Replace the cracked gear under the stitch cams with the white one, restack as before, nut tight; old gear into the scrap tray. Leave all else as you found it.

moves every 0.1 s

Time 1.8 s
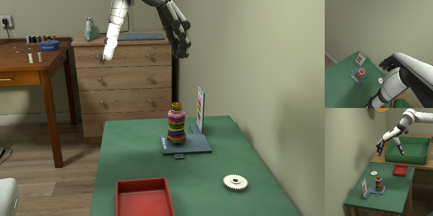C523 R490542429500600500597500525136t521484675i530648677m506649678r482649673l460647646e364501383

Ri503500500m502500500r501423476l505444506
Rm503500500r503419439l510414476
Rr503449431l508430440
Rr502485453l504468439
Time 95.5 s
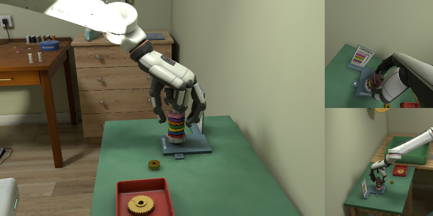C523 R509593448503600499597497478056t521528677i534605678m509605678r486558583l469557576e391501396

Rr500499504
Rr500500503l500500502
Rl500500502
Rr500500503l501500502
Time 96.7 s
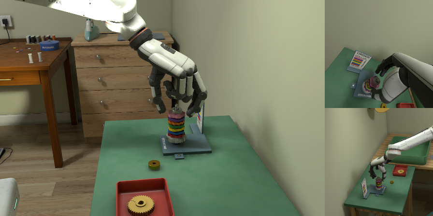C523 R510584448503600499597497478057t521527677i534605678m509606678r486557594l469555585e390501395

R499470499
R498478496
R493487487500500501500
R487492477t500503500i500496500m500496500
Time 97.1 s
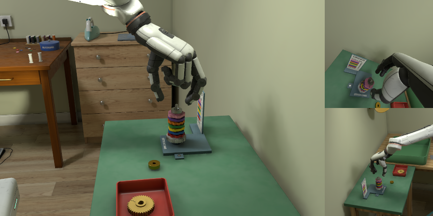C523 R508575445502600499597498478057t521527677i534605678m509606678r486557594l469555585e387500393

R481495467501500501500t500505500i500493500m500494500
R477499460t500505500
R477509459500500501500t500504500m500496500
R479521464t500499500m500499500
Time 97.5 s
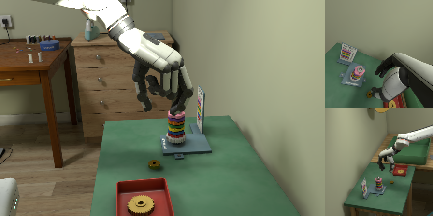C523 R498578429501600501598499478045t521532677i534598678m509599678r486557594l469555585e374500385

R485535473t500503499i499497499m500497499r500500499l501501499
R489544481500500501500t500502500i500500499m500499500r499500500l501500500
R494545489i500499500m500498500
R497540494499500501500t501506499i500498500m500497499r500500497l500500498
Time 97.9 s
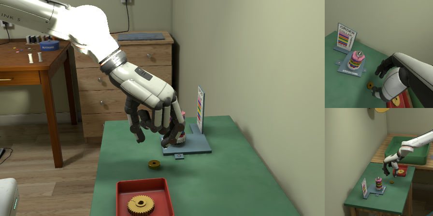C523 R494596421500600501598500478042t521534676i534597678m509597678r485557593l470555585e370500384

R498530497t500501500i500501500m500501500r501500500l500501500
R499520499r500500501l500500501
R499508499r500500502l500500501
R499502500
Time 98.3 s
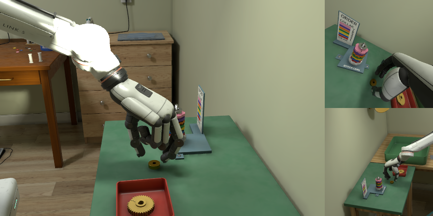C523 R494603421500600500598500478041t521535676i534598678m509598678r486557594l469556585e373500385

R500499500
hold
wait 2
R500505500
R500512500
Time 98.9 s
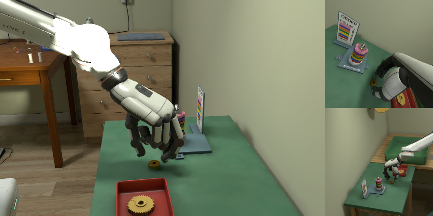C523 R494604421500600500598500478042t521535676i534598678m509598678r486557594l469556585e373500385

R500515500
R500513499
R499510499
R500507499
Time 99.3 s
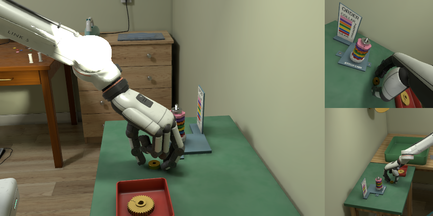C523 R494610421500600500598500478042t521535676i534598678m509598678r486557594l469556585e376500387

R500503500
hold
hold
Rt500502500i500498500m500497500
Rt500508500i500493500m500491500
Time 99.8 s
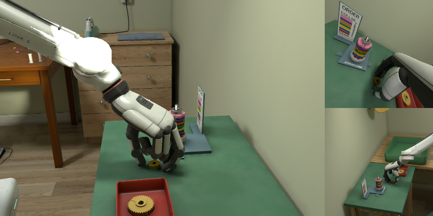C523 R494611421500600500598500478041t521535676i534598678m509598678r486557594l469556585e376500387

Rt500511500i500489500m500488500
Rt500512500i500489500m500489500
Rt500504500i500496500m500495500
Rt501500500i500499500m500499500
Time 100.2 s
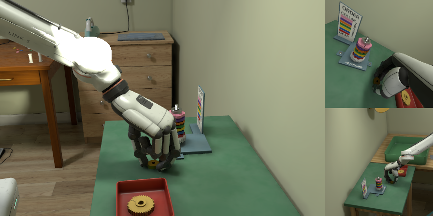C523 R494610421499600500598501478022t521543677i534587678m509586679r486557594l469556585e376500387

Rt501505498i499499499m500498498r500500499l501500499
Rt501510497i499496499m500496498r500500496l501500496
R500500499t501513497i499495499m500494498
R500494499t501512497r500500496l501501496
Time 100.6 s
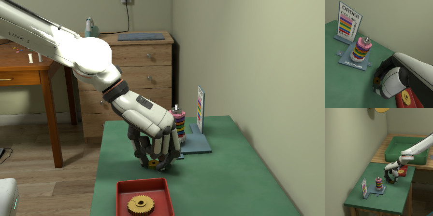C523 R494611421499600500598501478020t521544676i533587678m509586678r486557590l470556581e376500387

R500487499i499495498r500500496l501501496
R500477500i499494498m500493497r500500496
R500469501r500501496l500501497
R501460502500498500500r500501496l500501497
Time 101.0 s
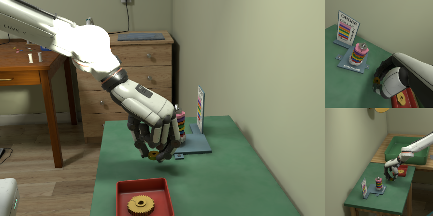C523 R494602421500600500598500478020t521545676i533587678m509586678r486557586l470557577e373500385

R503454504500496500500
R505454508500494500500r499501496l500501497
R507457512500491500500
R508465515500488501500
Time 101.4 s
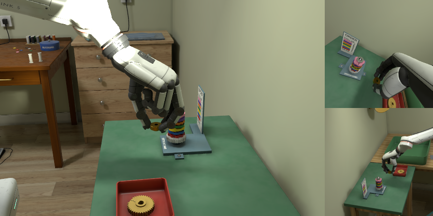C523 R496583425501600500599499487020t521545676i533586678m509585678r486558581l469559574e369500384

R510473518500486501500t500511497r500502498l500501499
R512484521501485500500
R514490523501483500500
R514495523501482500500
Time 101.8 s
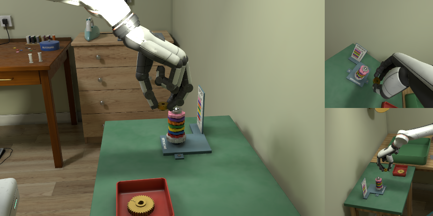C523 R501575434499600499599501510020t521545676i533586678m509585678r486560580l469560573e375500386

R514499523501482499500
R513501521501484499500
R512501519501485500500
R510501516502487500500
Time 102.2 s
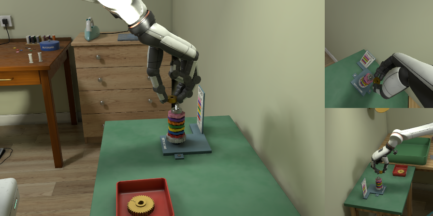C523 R507574444499600498594501535020t521545676i533586678m509585678r486560580l469560573e383500389

R508501513502490499500
R505501509501494499500
R502502505501496500500
R501502502
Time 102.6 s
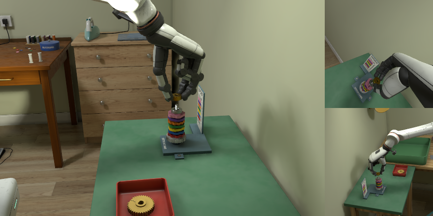C523 R509575449500600499589501546020t521545676i533586678m509585678r486560580l469560573e387500391

hold
hold
R499499499
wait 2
R499503499
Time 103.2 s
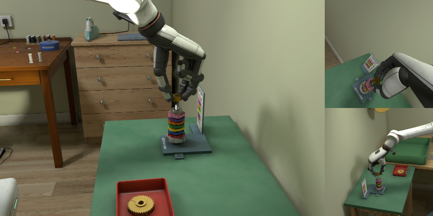C523 R510575449500600500589500546020t521545676i533586678m509585678r486560580l469560573e387500391

R499508499
R499509499
R499507500
R499505500
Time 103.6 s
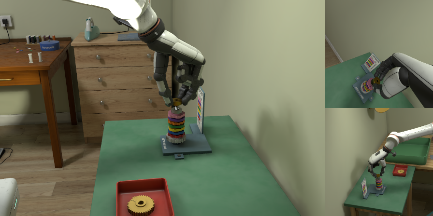C523 R510579449500600500589500546020t521545676i533586678m509585678r486560580l469560573e388500391

R499505499
R499503499
hold
hold
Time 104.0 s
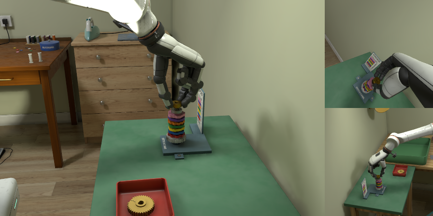C523 R509580449500600500589500546020t521545676i534587678m509585678r486560580l469560573e388500391

R499500499500510500500t500519494i499491497m499490495r499501501l501499501
R499500499500521500500t502531489i498485495m499484493
R499499499500525500500t502533488i497484495m499483493
R499499499500526500500t503534487m499483492r500501499l500500499
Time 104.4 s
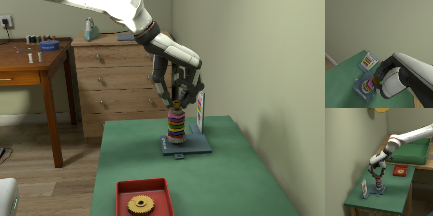C523 R509581449500600501597500523018t520546676i534586677m509585678r485560581l469559573e387500391

R499500500499529500500t503533488
R500500500499531500500t503530489m499484493
R500499499499526500500t501517495i499492497m500491496
R500499499499513500500t500502500i500499500m500499500r500500501l500500501
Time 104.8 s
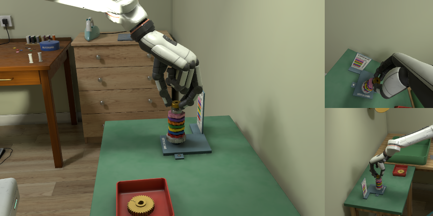C523 R509580449500600501598500481018t520546676i534586678m508585678r486561580l469559572e389501395

Rt500499500i500501500m500501500
Rt500499499i500502500m500502500
R499500499500500500500i500502500m500502500
Rt500499500i500503500m500503500
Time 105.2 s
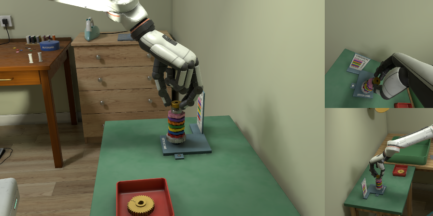C523 R510581449500600500598500478023t520543676i534588678m508587678r486561581l468559573e390501395

Rt501493500i500509500m500509500r500498503l501500502
Rt501485501i499514500m500514500r500498506l502497507
R500499499t501483500i500516500m501517500r500500506
Rt500490500r500500505l500499503
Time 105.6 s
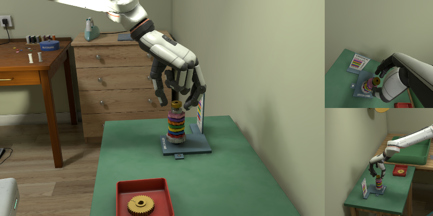C523 R510581449501600500598500478051t521530676i534602678m509602678r486559586l469556579e390501395

Rt500496500i500505500l500500502
Rm500501500r500500503l500500502
Rr500500503
Rl501500502
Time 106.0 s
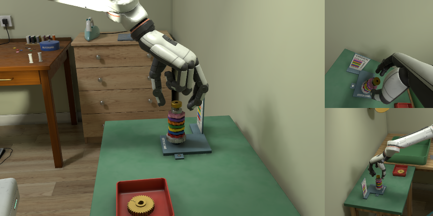C523 R510581449500600500598500478060t521526676i534607678m509607678r486559590l469556582e390501395

R505500501r500499502l501500502
R517500504l501500502
R526500505r500499501
R527501504r500499501l500499501
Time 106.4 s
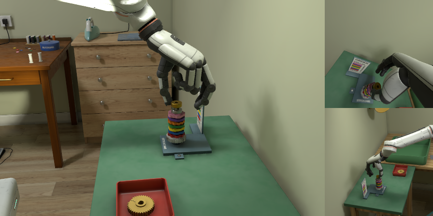C523 R516581451500600500598500478062t521523677i534607678m509607678r486558592l470556584e396502398

R524500498500500500500r500499501
R520499488t499507500r500499501
R512499480t497508499
R501499475t493507499
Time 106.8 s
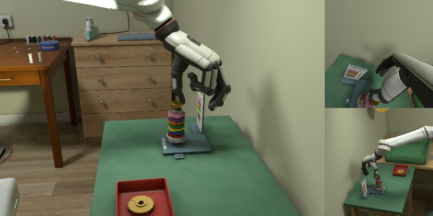C523 R524581448499600500597501477061t531524677i534607678m509607678r486557594l469555585e402504400

R490499476t488505499
R479500484t488497500
R476501498t493494501
R479500511t497492501
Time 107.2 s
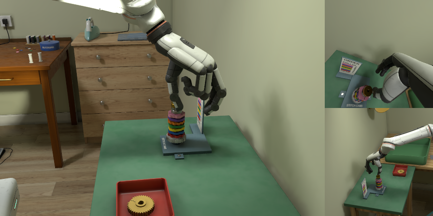C523 R518581442500600500598500478054t516531676i534607678m509607678r486557594l469555585e395502396

R488500518t501493501
R499500522t504494501
R510499519t508498501
R518500511t511504500
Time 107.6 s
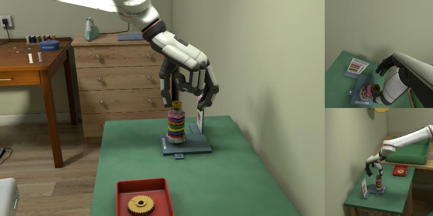C523 R517581450500600500598500478070t514516677i534607678m509607678r486557594l469555585e397503399

R521500499t510510500
R518499486t505513499
R510499478t500513499
R498499475t494510499
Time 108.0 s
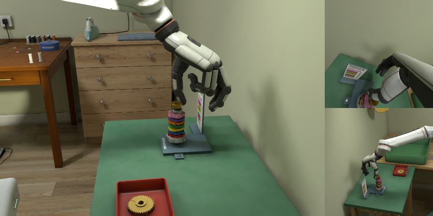C523 R524581448499600500597500477059t533527676i534607678m509607678r486557594l469555585e401504400

R487499479t490504500
R478499488t490498500
R476501501t492493501
R480501513t495490501
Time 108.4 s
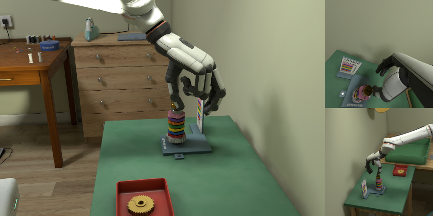C523 R518581442500600500598500478049t518537675i534607678m509607678r486557594l469555585e394502396

R490501520t499488502
R501500523t505488502
R512500519t510494501
R520500509t513502501
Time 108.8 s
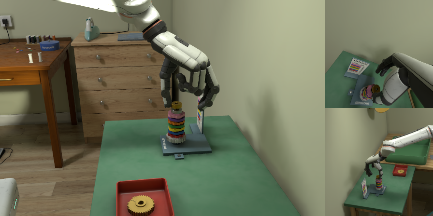C523 R518581450500600500598500478071t514515677i534607678m509607678r486557594l469555585e397503399

R521500496t510509500
R516499484t505513500
R506499477t499514499
R495499475t494511499
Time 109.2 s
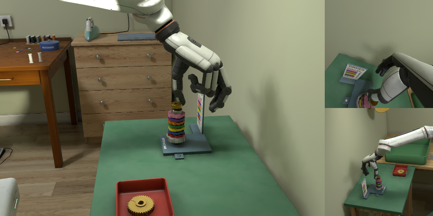C523 R524582447499600500597501477062t535523677i534607678m509607678r486557594l469555585e401504400

R485499479t491507499
R476500490t488497500
R476501505t490492501
R482501517t492487502
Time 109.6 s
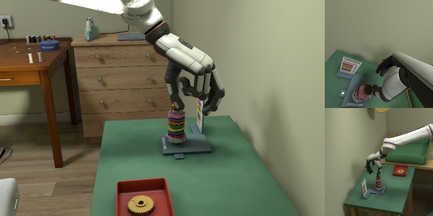C523 R518581442500600500597500478047t519538674i534607678m509607678r486557594l469555585e394502396

R487501521t498485502
R487501519t506486502
R490499513t510493501
R494499505t507499501
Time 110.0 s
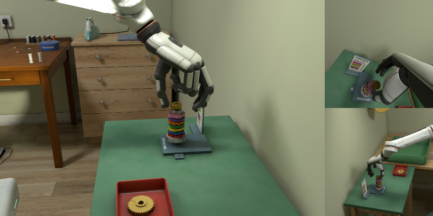C523 R513582450500600500598500478064t518522677i534607678m509607678r486557594l469555585e393502397

Rt504503500
Rt501504500
Rt500503500
R501499495
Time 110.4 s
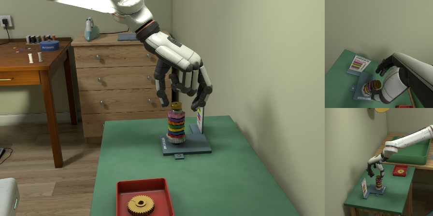C523 R512582450500600500598500478061t521525677i534607678m509607678r486557594l469555585e393502397

R505499487t500501500
R508499488
R508499502
R511499513
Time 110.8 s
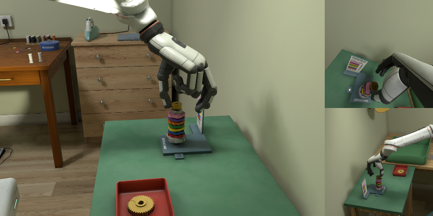C523 R515582448500600500598500478064t520521677i534607678m509607678r486557594l469555585e394502397

R516500513t501506499
R520500504t502508499
R520500493t501511499
R515499484t498511499
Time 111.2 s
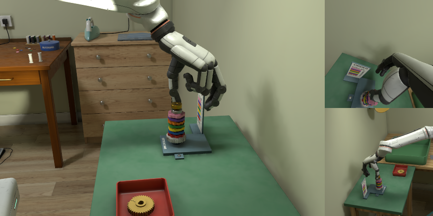C523 R522582451499600500597501478062t526523677i534607678m509607678r486557594l469555585e401504401

R506499478t495508499
R496499476t490505499
R486499481t491500500
R480500490t494496501
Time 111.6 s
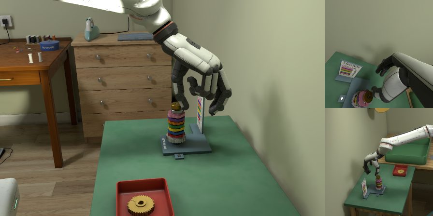C523 R522582442500600500597500478052t520533675i534607678m509607678r486557594l469555585e398503397

R479500502t498494501
R483500512t502493501
R490500518t504494501
R499500521t506494501
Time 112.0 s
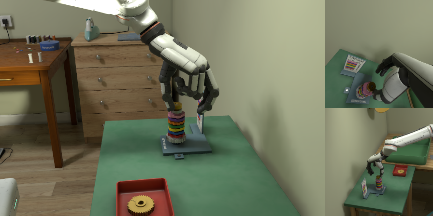C523 R515582445500600500598500478060t514525676i534607678m509607678r486557594l469555585e394502396

R510499519t509499500
R514499516t509503500
R512499514t507508500
R500500506t503508500
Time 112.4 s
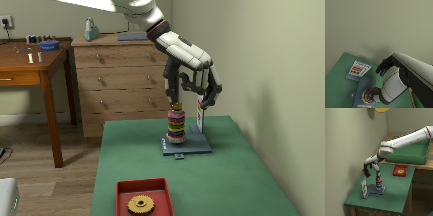C523 R520582453500600500598500478063t524523677i534607678m509607678r486557594l469555585e400504401

R479500489t499503500
R472498480t497501500
R483497487
R496500496
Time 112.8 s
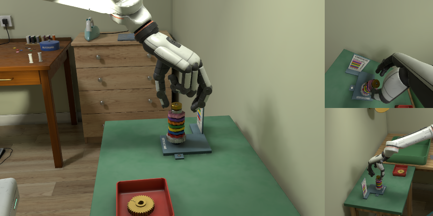C523 R512582448501600500598499478059t522526677i534607678m509607678r486557594l469555585e392501396

hold
hold
R499499499500492500500t499505500i500495500m500495500
R498499499500483500500t499511500i500490500m500489500
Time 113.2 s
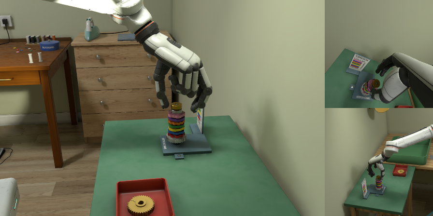C523 R512582448500600500598500483057t522527677i534606678m509606678r486557594l469555585e392501396

R498498499500477500500t500506499i500498500m500498499
R498499499501473500500t501519496i499492498m500492497r500500497l501501497
R499499499501472500500t500502500i500496500m500497500r500500501l501500500
R499498498501474499500t501508499i500495500m500495500r500500499l501500500
